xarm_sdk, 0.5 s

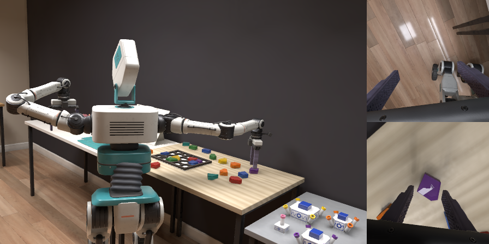R 53 -782 48, 0 0 -100, -97 24 0, 62. L 320 320 227, 0 0 -100, 24 -97 0, 128. Base. Camera -1645 178 656, 94 -28 -19, -27 -96 5
right.set_servo_cartesian([53.1, -782.2, 48.4, -180.0, 0.0, -104.1])
right.set_gripper_position(412)
left.set_servo_cartesian([319.9, 319.7, 227.0, 179.9, -0.2, 14.0])
left.set_gripper_position(850)
base.move(0.0, 0.0, 0.0)

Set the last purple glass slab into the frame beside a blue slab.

right.set_servo_cartesian([52.9, -782.4, 31.6, -180.0, -0.1, -104.0])
left.set_servo_cartesian([319.7, 319.8, 227.0, 179.9, -0.2, 14.0])
base.move(-0.1, 0.0, 0.0)
